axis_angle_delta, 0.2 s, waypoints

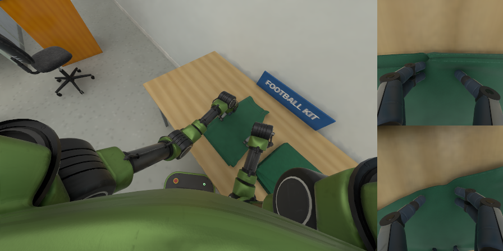R 404 -347 38, 0 0 -100, -65 76 0, 56, tips 0 -37 145, 12 36 146, -12 36 147. L 576 -203 20, 0 0 -100, 60 -80 0, 56, tips 0 37 146, 12 -36 147, -12 -36 146. Base. Camera 94 5 773, 45 5 -89, 11 -99 0

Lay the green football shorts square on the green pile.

right position: 1.2 0.9 -0.1; rotation: 0.16 0.08 -0.98 0.4; gripper: 5.6; thumb: 0.0 0.0 0.0; index: 0.0 0.0 0.0; middle: 0.0 0.0 0.0
left position: 0.0 0.1 -0.4; rotation: -0.52 -0.81 -0.27 0.2; gripper: 5.5; thumb: 0.0 0.0 -0.1; index: 0.0 0.0 0.0; middle: 0.0 0.1 0.1
base: 0.0 0.0 0.0
